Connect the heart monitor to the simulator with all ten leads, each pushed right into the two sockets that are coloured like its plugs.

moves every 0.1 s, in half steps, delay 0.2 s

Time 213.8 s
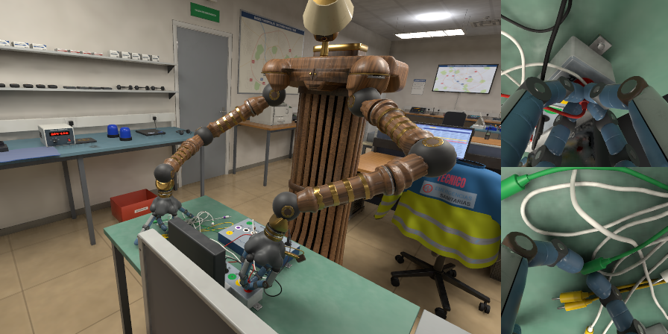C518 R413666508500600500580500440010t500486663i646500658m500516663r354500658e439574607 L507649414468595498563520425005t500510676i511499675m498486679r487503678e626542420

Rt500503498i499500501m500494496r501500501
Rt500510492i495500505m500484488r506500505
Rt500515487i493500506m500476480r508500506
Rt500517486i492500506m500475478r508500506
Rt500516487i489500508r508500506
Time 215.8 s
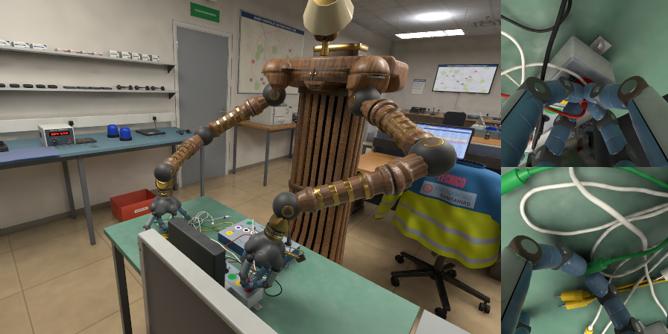C518 R413664508500600499580500440004t500490662i632500669m500513663r374500672e439573607 L507649414468595498563520425005t500510676i511499675m498486679r487503677e626542420

R503416504495504493500 L501508503t500511503i510501504m502493500r492497501
R505404507490508485500m500476479r506500503 L502504501t500512503i512501504m502491500r490497501
R504398509485512481500e490480535 L501498503t500513504i513501505m502491501r490496502e492496498
R505394512485514478500e492480536 L502478505t500505501i507501502m500495501r494499502e496484495
R508394514483514477500e495486534 L502458505t500503501i504500501m500496501r496500501e497474494
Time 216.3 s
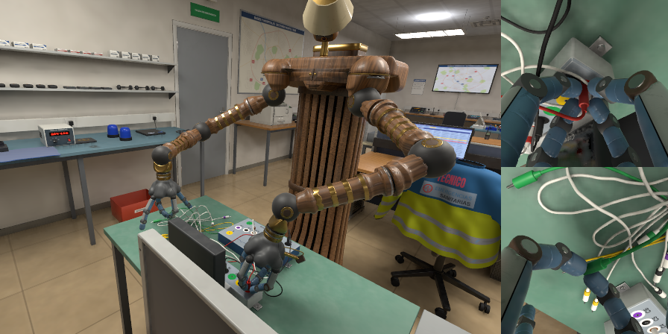C518 R414642508508599492576489436004t500490662i629500671m500513663r383500677e435567616 L507649414468595499563520425024t500522679i521500678m500478678r478500678e626542420

R511396513483514477500e498490533 L499438506499500493500t500506500i507500500m500493501r493501501
R511396513483514477500e500492530 L498424508501500485500t500507500i508500500m500492500r492500500
R510396515483514477500e501494528 L495430509502500480500
R510398515483512477500e502496526 L494442511502500480500
R510398515483512477500e502496522 L493442512503500479500i501500500r499500500
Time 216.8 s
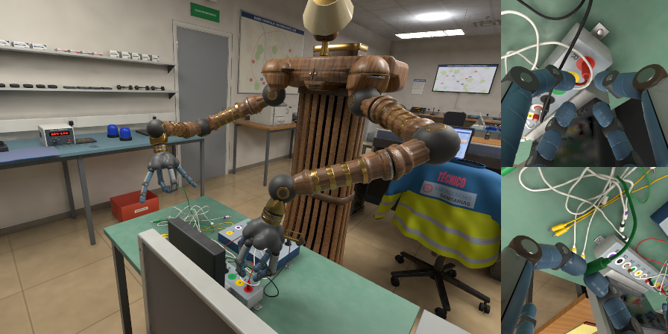C518 R417613511524594474562465430004t500490662i629500671m500513663r384500677e435564627 L507634416476597499565515425041t500531679i531500679m500470679r469500679e622529417

R511396513483514477500e501496519 L491438516502502476500
R511396513481514476500e500496516 L490436522502502476500
R510398510481512476500e500496513 L490438531501500478500t500497500i497500500m500503500r503500500
R508396511483512477500e499492511 L487458550501500489500t500496498i494500498m500505498r506500498
R507396508483514477500e501496507 L481480569503502504500t500498500i497500500m500502500r502500500
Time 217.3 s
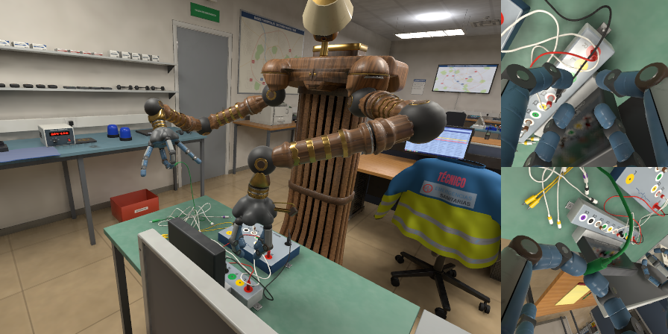C518 R420585514538582456544443431004t500490662i629500671m500513663r384500677e435563634 L505618421496600500566502425043t500531679i531500679m500469679r469500679e608516416

R508396507481514476500e499494506 L479494580502502513500t500496499i494500498m500505498r506500498
R506396506481512476500 L479496584501502514500t500500501i501500501m500499501r499500501
R504394505481514476500 L478496586503504515500
R504396502481514476500e497494501 L477498588503504515500e490520501
R502396501482514479500e496490503 L477498588502502517500t500501500e487518502
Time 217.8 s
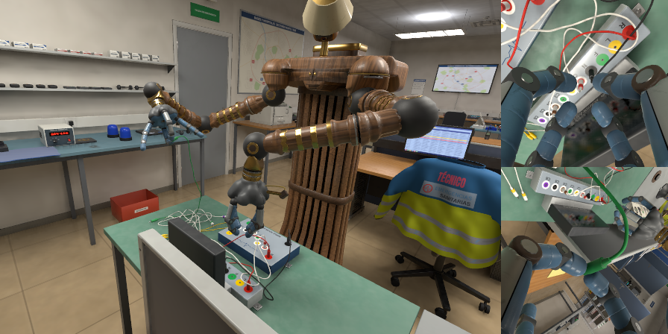C518 R421557515546565439522425437004t500490662i629500671m500513663r384500677e435561637 L498615442487599501564509424036t500528679i527500679m500472678r472500678e605516417

R501396503482514479500e496492500 L476496590504502518500e485520503
R503396504480514478500e496494498 L478496591504504518500
R504394502480512478500e495492497 L477498592502504517500
R504394502486510483500e488476493 L476496594502502517500
R503394499491506488500e480460487 L476496594504502518500
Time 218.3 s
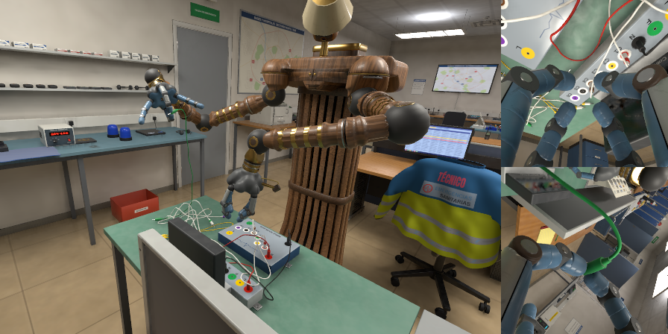C518 R421529515548545424499414449004t500490662i629500671m500513663r384500677e434558639 L490614467472596503560520422038t500529679i528500679m500471679r471500679e600521418

R503392499e474442486 L476496594503504520500
R504394500e472434485 L476498594503504520500
R505394498e473428483 L474498598504502518500
R505394498e475426479 L473500597502502517500
R504396500e479428480 L469508595501504519500
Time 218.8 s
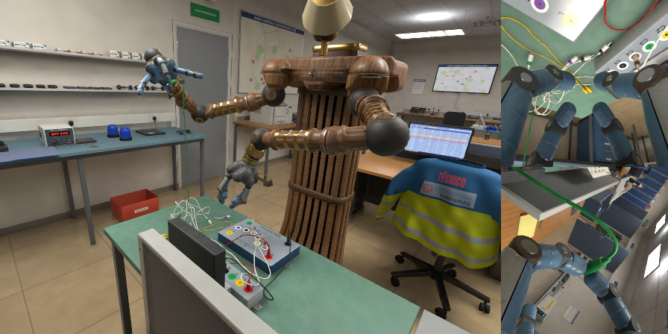C518 R421500515548540422493413452003t500490662i629500671m500513663r384500677e428542637 L482613493457590507554532422038t500529679i528500679m500471679r471500679e591532421

R504402500e482428479 L464518592503504520500
R504416500 L461530577503502520500
R505434498 L463536560502502517500
R505464498 L477524533
R504486500
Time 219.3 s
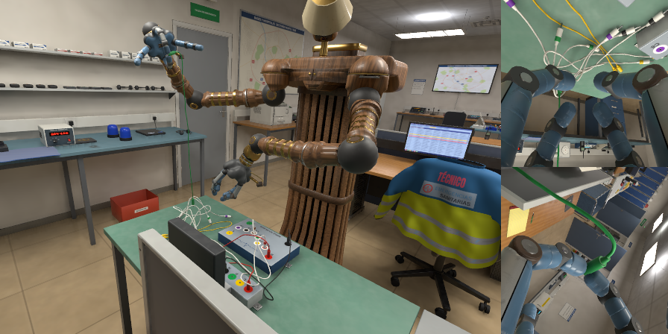C518 R421476515548539422493413452003t500490662i629500671m501513663r384500677e423524632 L471619515443582509546541421038t500529679i528500679m500471679r471500679e578549430

L503500499
hold
hold
hold
L503500499
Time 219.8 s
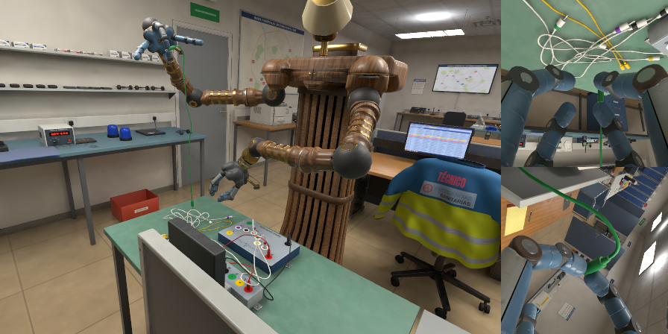C518 R421475515548539421493412452003t500490662i629500671m501513663r384500677e423523632 L470620516442581510545542421038t500529679i528500679m500471679r471500679e578550431

R505500498 L504500497
hold
hold
hold
hold
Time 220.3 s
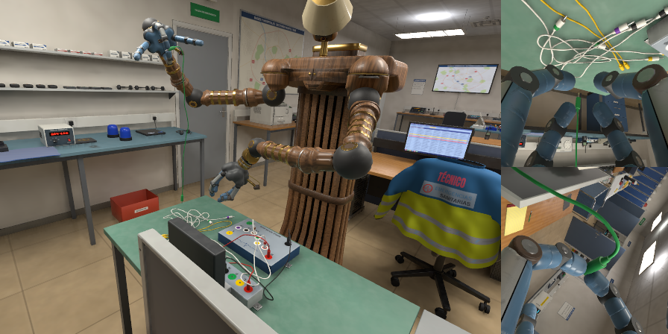C518 R421475515548539421493412452003t500490662i629500671m501513663r384500677e423523632 L470620516442581510545542421038t500529679i528500679m500471679r471500679e578550431

hold
hold
hold
hold
hold
